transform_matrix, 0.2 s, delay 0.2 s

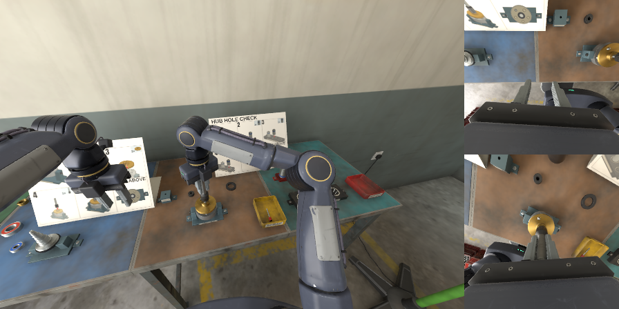R 430 55 165, 0 0 -100, 57 -82 0, 15. L 360 285 214, 0 -1 -100, 2 -100 1, 42. Base. Camera 59 -8 585, 80 -8 -60, -10 -99 0
right matrix: 0.820 0.572 0.001 0.430 0.572 -0.820 -0.003 0.055 -0.001 0.004 -1.000 0.165; gripper: 0.015
left matrix: 1.000 0.023 0.005 0.360 0.023 -1.000 -0.008 0.285 0.004 0.008 -1.000 0.214; gripper: 0.042
base: 0.000 0.000 0.000

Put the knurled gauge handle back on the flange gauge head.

right matrix: 0.820 0.572 0.001 0.429 0.572 -0.820 -0.003 0.055 -0.001 0.003 -1.000 0.158; gripper: 0.000
left matrix: 1.000 0.022 0.005 0.360 0.022 -1.000 -0.008 0.285 0.004 0.008 -1.000 0.214
